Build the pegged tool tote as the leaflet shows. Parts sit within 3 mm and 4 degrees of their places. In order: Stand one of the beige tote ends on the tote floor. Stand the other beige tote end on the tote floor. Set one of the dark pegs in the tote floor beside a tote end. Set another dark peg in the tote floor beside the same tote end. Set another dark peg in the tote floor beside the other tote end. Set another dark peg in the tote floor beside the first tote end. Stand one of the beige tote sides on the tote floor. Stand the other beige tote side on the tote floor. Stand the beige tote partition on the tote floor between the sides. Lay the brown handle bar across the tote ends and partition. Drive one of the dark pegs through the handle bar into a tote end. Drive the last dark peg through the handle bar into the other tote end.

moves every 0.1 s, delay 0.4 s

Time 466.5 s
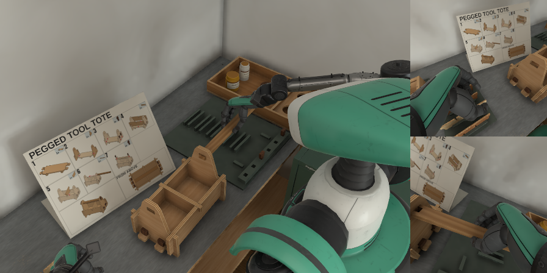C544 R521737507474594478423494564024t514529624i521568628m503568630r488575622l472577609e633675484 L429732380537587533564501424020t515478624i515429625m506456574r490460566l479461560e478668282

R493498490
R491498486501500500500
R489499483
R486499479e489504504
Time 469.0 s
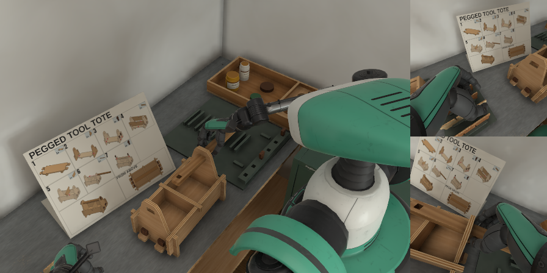C544 R501737479474594480423493564028t514527625i522570628m503570630r488576622l472579609e617685488 L429732380537587533564501424020t515478624i515429625m506456574r490460566l479461560e478668282

Rt501498499i500502499m500502498r500503500l501501500
Ri500499500m500499499r500498500l499500500
R500498500i500499500r500496500l499499500
R501492501r500495500
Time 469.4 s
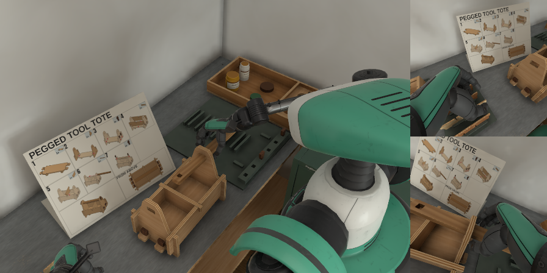C544 R501737479474594480423493564044t514518625i521576626m504577627r488587622l472591609e617685488 L429732380537587533564501424020t515478624i515429625m506456574r490460566l479461560e478668282

R502485502r500495500l500498500
R502476502r500496500l500498500
R500469501499499499500r500496500l500497500
R495466494499498498500r500496500l500496500
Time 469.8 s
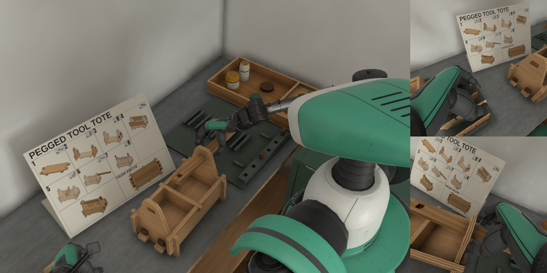C544 R501737479474594480423493564047t515516624i521578626m504578625r488589622l472590609e617685488 L429732380537587533564501424020t515478624i515429625m506456574r490460566l479461560e478668282

R488469484499497498500r500495500l500495500e482493505
R479482472498497499500r500496500l500495500
R474499466498497499500
R476515467498498498500
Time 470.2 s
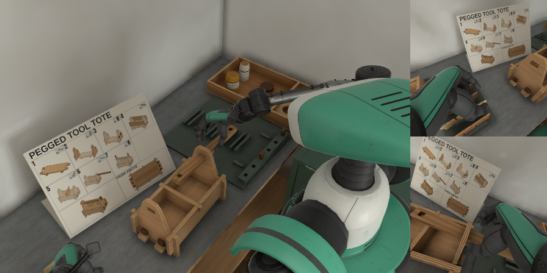C544 R502727480474594479423493563047t515516624i521578626m504578625r488583622l472587609e618682489 L429732380537587533564501424020t515478624i515429625m506456574r490460566l479461560e478668282

R481525473498498498500
R487529482
R493528489
R498524495
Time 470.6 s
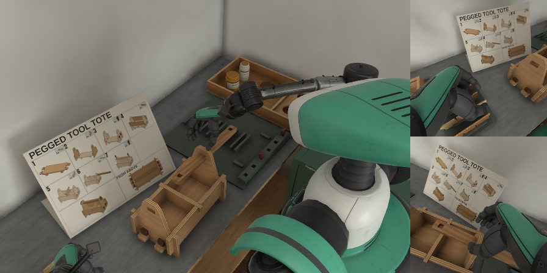C544 R494720469477594475420496560047t515516624i521578626m504578625r488578622l472581609e607682490 L429732380537587533564501424020t515478624i515429625m506456574r490460566l479461560e478668282

R500517499
R500509500500499500500e500500500
hold
R500500500
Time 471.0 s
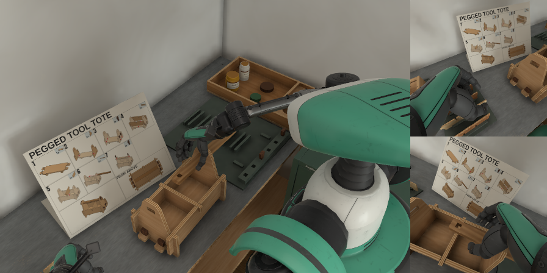C544 R487731461480594473419499559047t515516624i521578626m504578625r488578622l472580609e598689489 L429732380537587533564501424020t515478624i515429625m506456574r490460566l479461560e478668282

hold
Rt501506500i500494500m500495500
Rt501510501i502497501m499496501
Ri502497501m499496501
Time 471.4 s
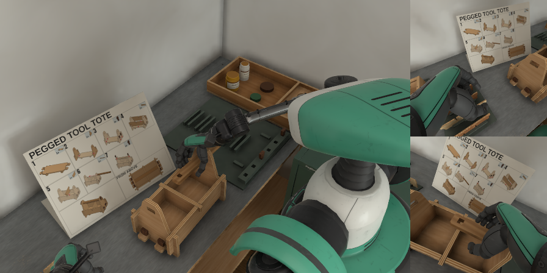C544 R487736460480594473419499558047t515516624i521578626m504578625r488578622l472580609e598690488 L429732380537587533564501424020t515478624i515429625m506456574r490460566l479461560e478668282

Rt501510500i501497501m500496501
hold
Ri499497501m500496501
Rt500502500i499497500m500496501
Rt500504499i500496500
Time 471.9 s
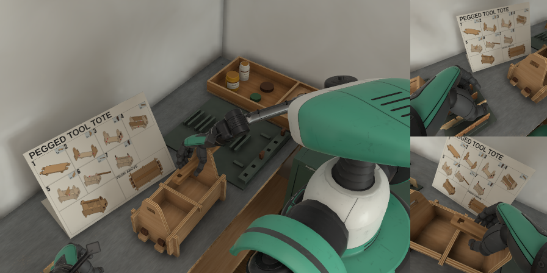C544 R487736460480594473419499558035t516524625i522574626m503574626r488578622l472580609e598690488 L429732380537587533564501424020t515478624i515429625m506456574r490460566l479461560e478668282

Rt500507498i500495499m500496500
Rt500508498i500496500m500495499
Rt500509498
Rt499510497
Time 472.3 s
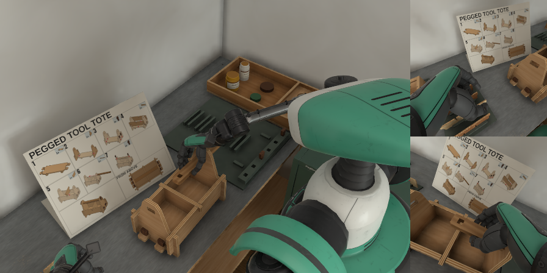C544 R487736460480594473419499558026t517529625i522571627m503570628r488578622l472580609e598690488 L429732380537587533564501424020t515478624i515429625m506456574r490460566l479461560e478668282

Rt499511498
R499500499
R496500494
R492500488
R489500483501500499500
R487500479
R486500478501499499500
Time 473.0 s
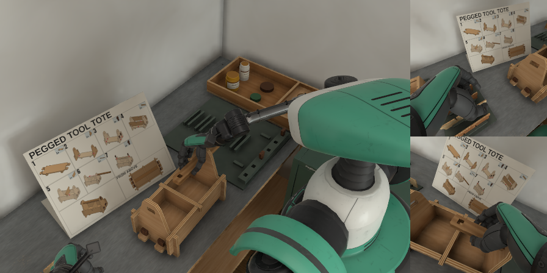C544 R487736460480594473419499558024t516531625i522570628m503569628r488578622l472580609e598691488 L429732380537587533564501424020t515478624i515429625m506456574r490460566l479461560e478668282

R486500478501499499500
R486500479e476503493
R486500479501500500500e477502493
R488500482502500499500
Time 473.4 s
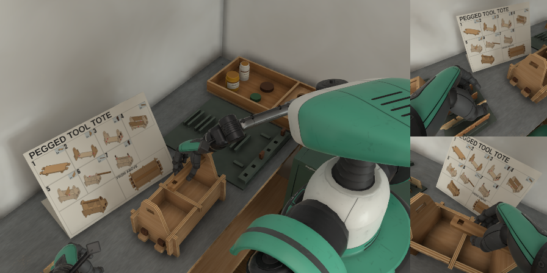C544 R483737454481595474418499558024t516531625i522570628m503569628r488578622l472580609e591693487 L429732380537587533564501424020t515478624i515429625m506456574r490460566l479461560e478668282

R491500485
R495500492
hold
R500499500
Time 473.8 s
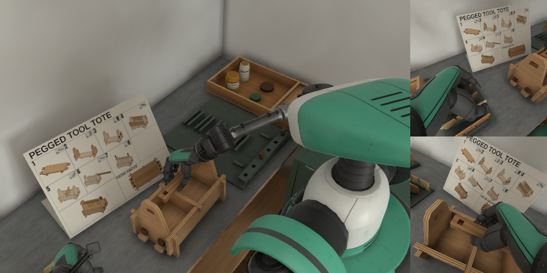C544 R476737444482595475418499557024t516531625i522570628m503569628r488578622l472580609e581695484 L429732380537587533564501424020t515478624i515429625m506456574r490460566l479461560e478668282

hold
hold
hold
R498499497
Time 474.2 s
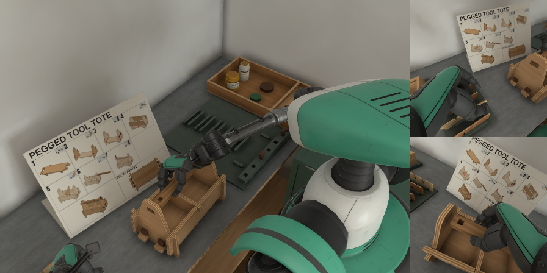C544 R474737440483596477418500557024t516531625i522570628m503570628r488578622l472580609e576696482 L429732380537587533564501424020t515478624i515429625m506456574r490460566l479461560e478668282

R496499494
R495499494
R496500496
R498501497501500500500
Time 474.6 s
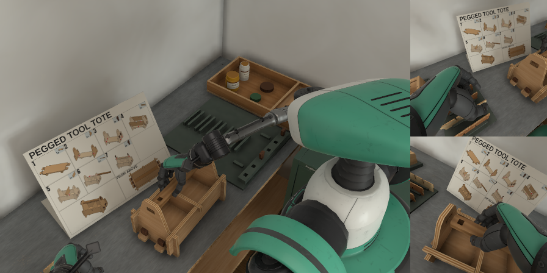C544 R474737440483596477418499557024t516531625i522570628m503570628r488578622l472580609e576696482 L429732380537587533564501424020t515478624i515429625m506456574r490460566l479461560e478668282

R499502498
R499501498
R499501497501500499500
R498500496
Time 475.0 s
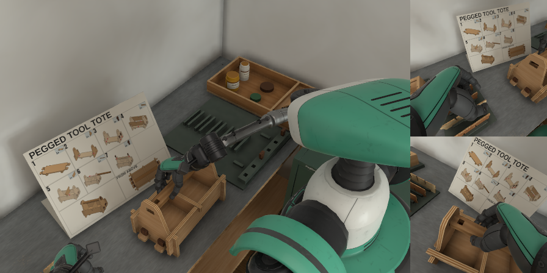C544 R472737438483596477418499557024t516531625i522570628m503570628r488578622l472580609e574696481 L429732380537587533564501424020t515478624i515429625m506456574r490460566l479461560e478668282

R497500494500500500500
R497500496
hold
hold
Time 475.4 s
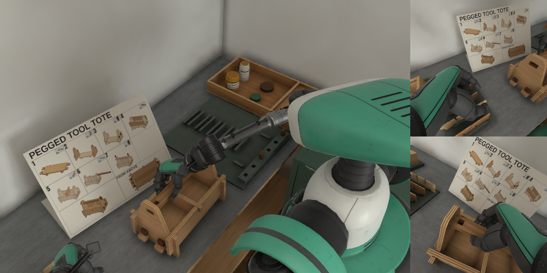C544 R471737437484596478418499557024t516531625i522570628m503570628r488578622l472580609e572696480 L429732380537587533564501424020t515478624i515429625m506456574r490460566l479461560e478668282

R498500497
R495499493
R494499490499500500500
R494499490
R495499491
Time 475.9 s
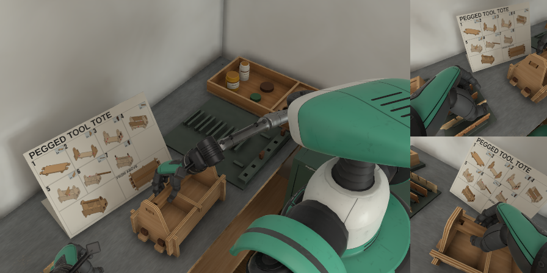C544 R470737436484596478418499557024t516531625i522570628m503570628r488578622l472580609e571697479 L429732380537587533564501424020t515478624i515429625m506456574r490460566l479461560e478668282

R495499492
hold
hold
R500499500
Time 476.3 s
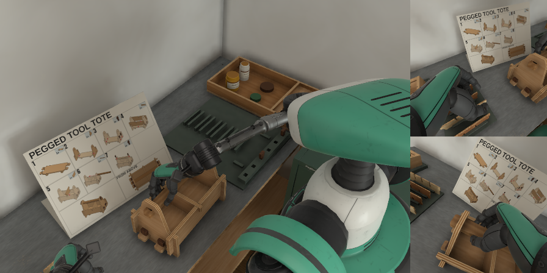C544 R468737432484596477418500557024t516531625i522570628m503570628r488578622l472580609e568697477 L429732380537587533564501424020t515478624i515429625m506456574r490460566l479461560e478668282

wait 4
R500498500
hold
hold
Rt499500500i500497500m500496499
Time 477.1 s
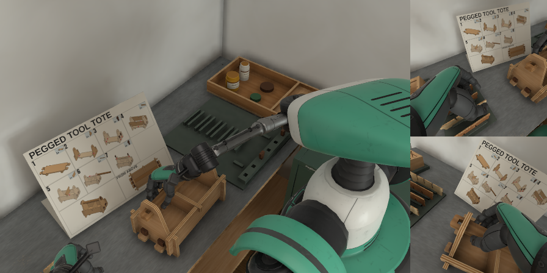C544 R466737430483596477418499557024t516531625i522570628m503570629r488578622l472580609e566698476 L429732380537587533564501424020t515478624i515429625m506456574r490460566l479461560e478668282

R501497500i500499500m500499500
R501490500t500500499i500501500m500501500r500501500l500501500e499493503
R501481500t501500500i500502500m500502500r500502500l500502500e497489504
R500472500t501499500i500502500m500502500r500503500l500503500
R500467500t500496500i500504499m500502499r500504500l500504500
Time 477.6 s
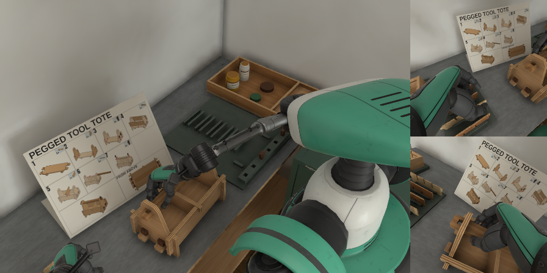C544 R466737430483596477418499557025t515530625i522570628m503570629r488578622l472580609e566698476 L429732380537587533564501424020t515478624i515429625m506456574r490460566l479461560e478668282

R500470500t500492500i499504498m501504498r500508500l500508500
R500477500t500487500i499507498m501507498r500513500l500511498
R500487500t500490499i499505498m501505498r500509500l500507498
Ri500502499r500503500l501501500
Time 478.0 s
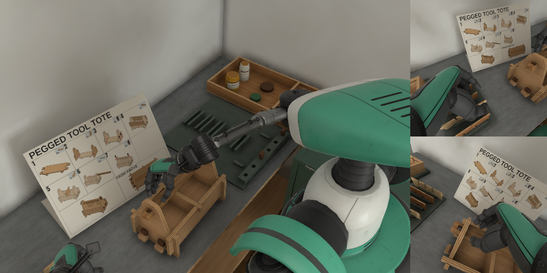C544 R466728430483596477418499557028t515529625i522572628m503572629r488580622l472583609e564694477 L429732380537587533564501424020t515478624i515429625m506456574r490460566l479461560e478668282

Rm500500499r500498500l500499500
Ri500499500r500496500l500499500
Rr500496500l500498501
Rr500496500l500497501
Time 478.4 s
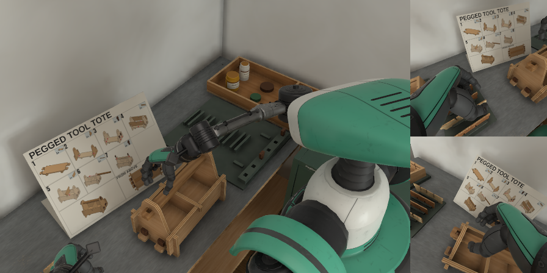C544 R466719430483596477418500557046t515517625i521578625m504578626r488592622l472591608e563690477 L429732380537587533564501424020t515478624i515429625m506456574r490460566l479461560e478668282

Rr500496500l500498500
Rr500496500l500496500
Rr500495500l500495500
Rr500495500l500495500
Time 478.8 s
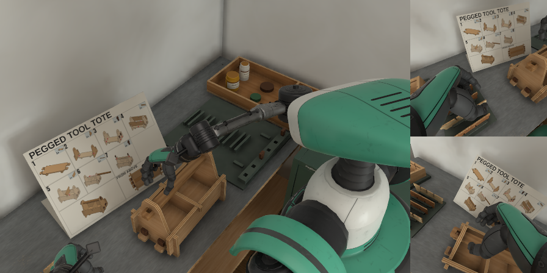C544 R466719430483596477418500557046t515516624i521578625m504578625r488588622l472590609e563690477 L429732380537587533564501424020t515478624i515429625m506456574r490460566l479461560e478668282

Rr500495500l500496500
Rr500496500l500497500
Ri500501501m500499500
Rt500494502i499508502m500491497r500493498l500498500
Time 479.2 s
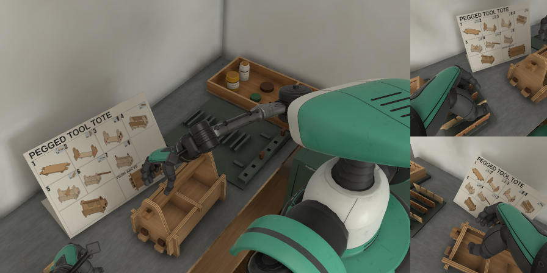C544 R466719430483596477418500557046t515516624i521578625m504578625r488582622l473584609e563690477 L429732380537587533564501424020t515478624i515429625m506456574r490460566l479461560e478668282

Rt500483502i497518501m501474480r501477487l502483497
Rt500477499i495523498m502468460r502466467l506464482
Rt500480497i495518497m502480461r502472453l506462460
Rt500488497m501494473r502486464l503479457
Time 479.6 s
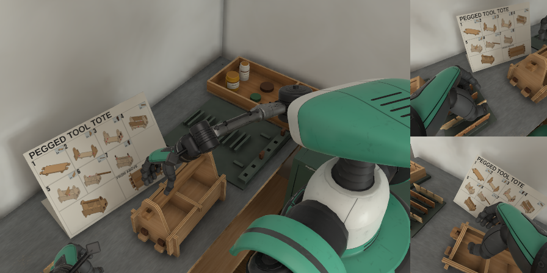C544 R466719430483596477418500557047t515516624i521579626m504577625r488578622l473580609e563690477 L429732380537587533564501424020t515478624i515429625m506456574r490460566l479461560e478668282

Ri499503499r501497483l501496472
Rm500499494l500501492
Rr500501495l500501497
hold
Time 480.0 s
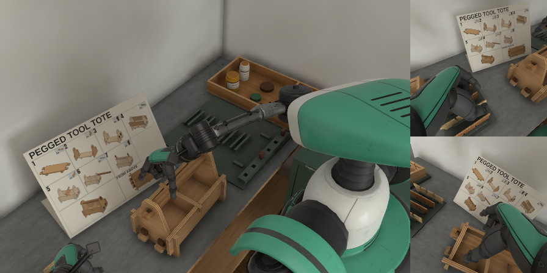C544 R466719430483596477418500557068t515491624i516604624m506544583r490540579l479538579e563690477 L429732380537587533564501424020t515478624i515429625m506456574r490460566l479461560e478668282

hold
hold
hold
hold
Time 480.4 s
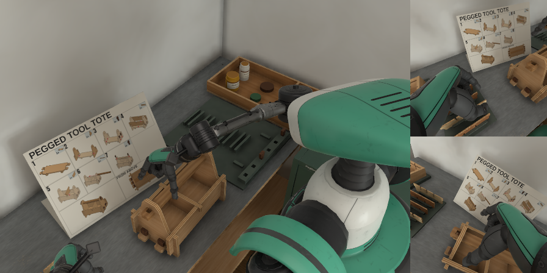C544 R466719430483596477418500557071t515488623i515605624m506544575r490540568l479539561e563690477 L429732380537587533564501424020t515478624i515429625m506456574r490460566l479461560e478668282

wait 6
Re501509497
Re502522491
Re502530485
Re501531482
R500500500500500501500e501530480
Re501529478
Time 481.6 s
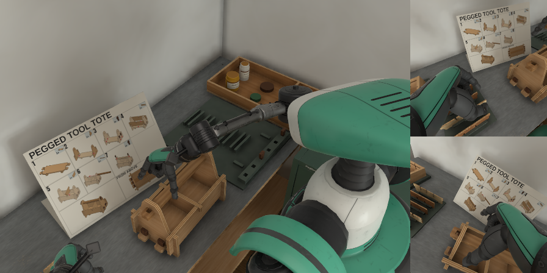C544 R466719430483596477418500557071t515488623i515605624m506543574r490540566l479539560e563692477 L429732380537587533564501424020t515478624i515429625m506456574r490460566l479461560e478668282

R500499501e500520483
Re499508492
hold
hold
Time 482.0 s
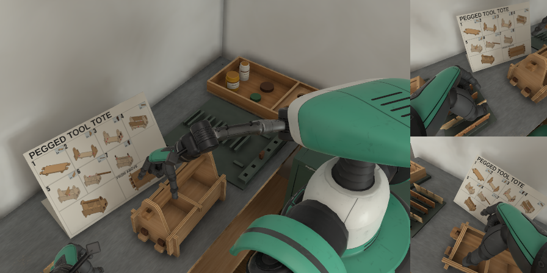C544 R466720430484596477418500557071t515488623i515605624m506543574r490540566l479539560e563705470 L429732380537587533564501424020t515478624i515429625m506456574r490460566l479461560e478668282

hold
hold
hold
hold
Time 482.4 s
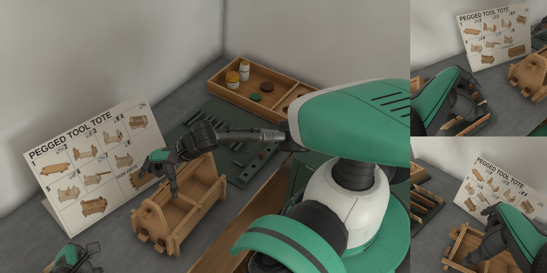C544 R466720430483596477418499557071t515488623i515605624m506543574r490540566l479539560e563710465 L429732380537587533564501424020t515478624i515429625m506456574r490460566l479461560e478668282

hold
R504500508500503500500t500508501i500497501
R509500518500506501500t500514502i500492502
R515500528500509501500t500516501i500489501
R519499535500511501500t500513500i500487500
R522499542500513502500t500511500i500489500
R524500546500515502500t500512500i500488500
R526500547499516502500t500514500i500487500e532499515
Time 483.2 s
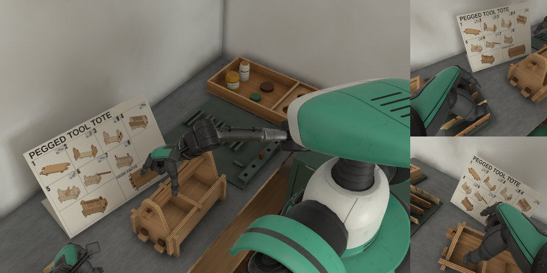C544 R468720434482596478420499561062t515496624i515602625m506543574r490540566l479539560e566710467 L429732380537587533564501424020t515478624i515429625m506456574r490460566l479461560e478668282

R527500546499515502500i500488500
R529500545500515501500t500499500i500499500l500500499
R531500543500516501500t500505499i500494499m500500499r500500499l500500498
R533500541500516502500t500501500i500495500m501500500r499500500l501500500
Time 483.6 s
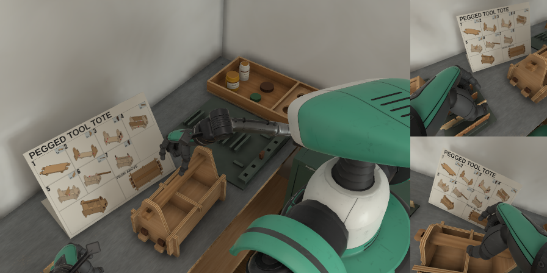C544 R477719451475595482434497575037t515512625i515585626m506543574r490540566l479539560e578712472 L429732380537587533564501424020t515478624i515429625m506456574r490460566l479461560e478668282

R535500540500515502500t500503500i500495500m500500499e538493507
R537500539500515502500t501509498i501490498m500500497r500500498l500500498e539490507
R538500538500516501500t500501500i500498500m500500501r501500500l500499500e538489505
R538501537499516501500i499502501l500500501
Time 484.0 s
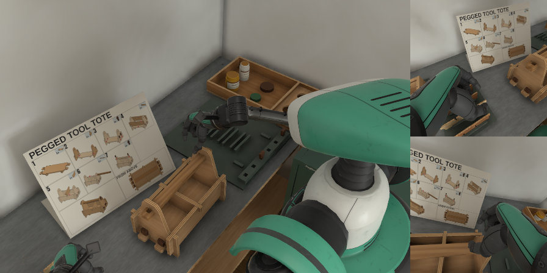C544 R490719471468594488453496588025t515519624i515576625m506543574r490540566l478539559e593711477 L429732380537587533564501424020t515478624i515429625m506456574r490460566l479461560e478668282

R538501537499515502500m500500502r500500501
R539503536500515502500
R540505535500516501500t500499500
R540510533500516501500e536476498
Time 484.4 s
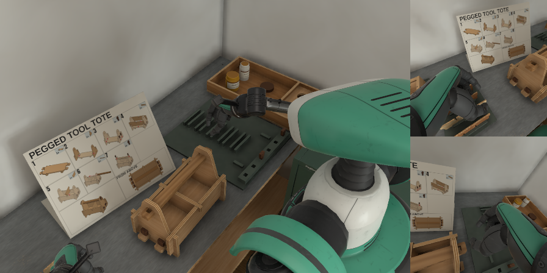C544 R506719489463593495475495597013t516527623i516567624m506543572r490540565l479539558e610708479 L429732380537587533564501424020t515478624i515429625m506456574r490460566l479461560e478668282

R541515531500516502500
R542519528499516502500
R542522525499517501500
R540526522500516501500
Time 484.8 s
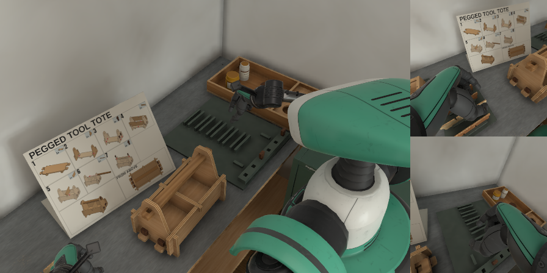C544 R524720504460591504499495600019t515523624i515571626m506543574r490540566l479539560e627701478 L429732380537587533564501424020t515478624i515429625m506456574r490460566l479461560e478668282

R539529520500516502500
R540530520500516502500
R541530520500516501500
R541530519500516501500
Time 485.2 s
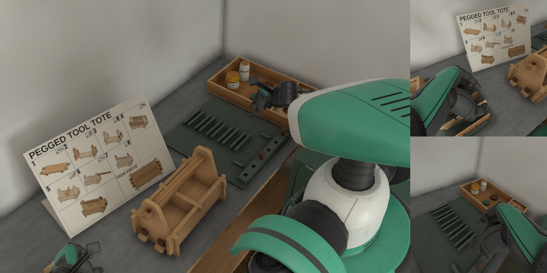C544 R542728517459590513523496597019t515523624i515571626m506543574r490540566l479539560e641688476 L429732380537587533564501424020t515478624i515429625m506456574r490460566l479461560e478668282

R538531518499515501500
R531532515500512501500e505511488
R523531511500509501500e501508493
R513527506500506500500e499508496
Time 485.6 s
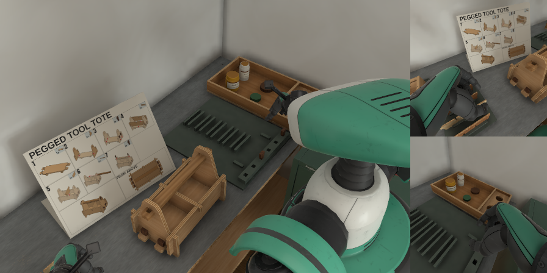C544 R559741526460589523545498589019t515523624i515571626m506543574r490540566l479539560e649691468 L429732380537587533564501424020t515478624i515429625m506456574r490460566l479461560e478668282

R505520502e497507498
R501512500
hold
hold
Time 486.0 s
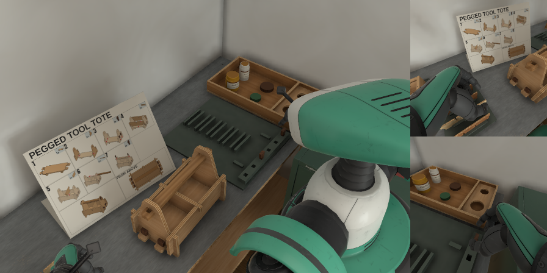C544 R573755533463588529560499580019t515523624i515571626m506543574r490540566l479539560e652697462 L429732380537587533564501424020t515478624i515429625m506456574r490460566l479461560e478668282

hold
hold
hold
R500499500
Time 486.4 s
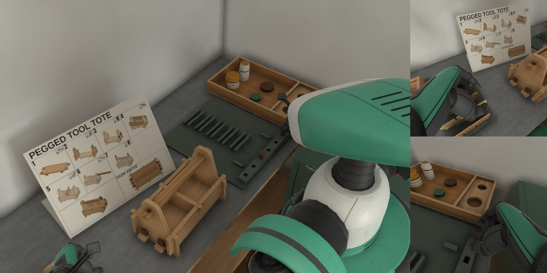C544 R575760534464588530562499578019t515523624i515571626m506543574r490540566l479539560e651699462 L429732380537587533564501424020t515478624i515429625m506456574r490460566l479461560e478668282

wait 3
R501507501
R501515501499501500500
R500518500
R500516499
R501509500e498502501
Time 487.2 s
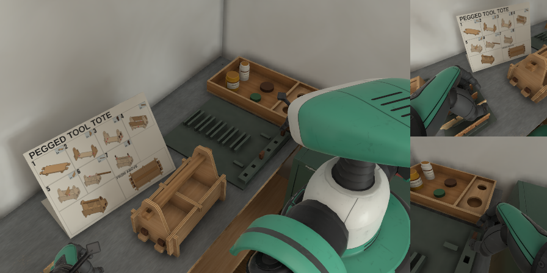C544 R575760534464588530562499578019t515523624i515571626m506543574r490540566l479539560e651699462 L429732380537587533564501424020t515478624i515429625m506456574r490460566l479461560e478668282

R500503500
hold
hold
Rt500502500i500495499
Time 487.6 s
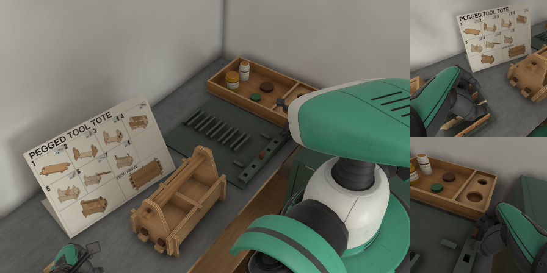C544 R575768534464589530563500578019t515523624i515571626m506543574r490540566l479539560e649702461 L429732380537587533564501424020t515478624i515429625m506456574r490460566l479461560e478668282

Rt500508500i500493499
Rt500510500i500494500
Rt500504500i500496500
Rt500503500i501496500
Rt500503499i501495499l500500499
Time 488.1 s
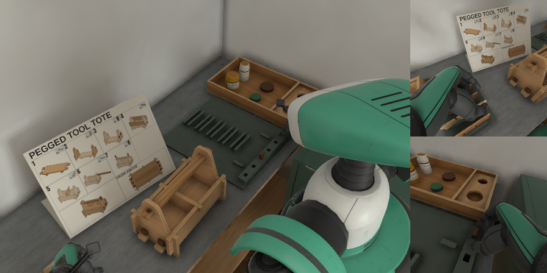C544 R575768534464588530563499578019t515523624i515570626m506543574r490540566l479539560e649702461 L429732380537587533564501424020t515478624i515429625m506456574r490460566l479461560e478668282

Rt501512496i502488496m500500497r500500498l500500497
Rt502520493i503481493r500500497l501500497
R500499500t502521492i503480492m500500497r500500497
R500494500t502521493i503480493m500500497r500500497l501501497
